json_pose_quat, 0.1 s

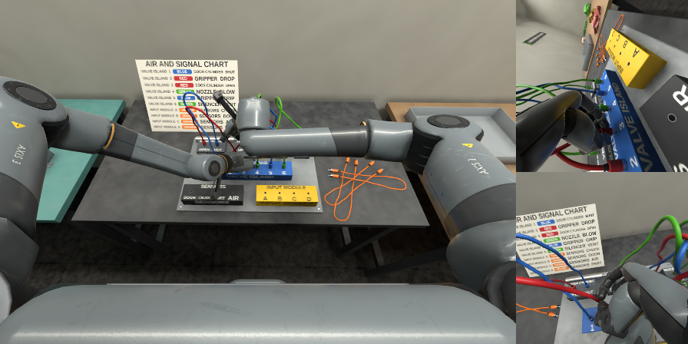R 572 107 222, -2 65 -76, 86 -37 -34, 0, tips 17 36 108, 24 52 110, 6 45 63, -14 43 56. L 558 55 89, 59 8 -80, -21 97 -6, 6, tips 16 -33 124, 24 -56 123, 6 -55 124, -15 -73 121. Base. Head 0 57. Camera 118 0 716, 54 0 -84, 0 -100 0
{"right": {"position": [0.572, 0.107, 0.222], "rotation": [0.304, -0.812, -0.470, -0.164], "gripper": 0.000, "thumb": [0.017, 0.036, 0.108], "index": [0.024, 0.052, 0.110], "middle": [0.006, 0.045, 0.063], "ring": [-0.014, 0.043, 0.056]}, "left": {"position": [0.558, 0.055, 0.089], "rotation": [0.314, -0.112, 0.943, 0.003], "gripper": 0.006, "thumb": [0.016, -0.033, 0.124], "index": [0.024, -0.056, 0.123], "middle": [0.006, -0.055, 0.124], "ring": [-0.015, -0.073, 0.121]}, "base": [0.000, 0.000, 0.000], "head": [-0.001, 0.999]}

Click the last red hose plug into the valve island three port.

{"right": {"position": [0.573, 0.108, 0.223], "rotation": [0.305, -0.812, -0.470, -0.164], "thumb": [0.019, 0.043, 0.104], "index": [0.023, 0.045, 0.106], "ring": [-0.013, 0.042, 0.057]}, "left": {"position": [0.554, 0.058, 0.080], "rotation": [0.345, -0.110, 0.932, -0.020], "gripper": 0.000, "thumb": [0.021, -0.056, 0.116], "index": [0.023, -0.045, 0.119], "middle": [0.006, -0.043, 0.118]}}
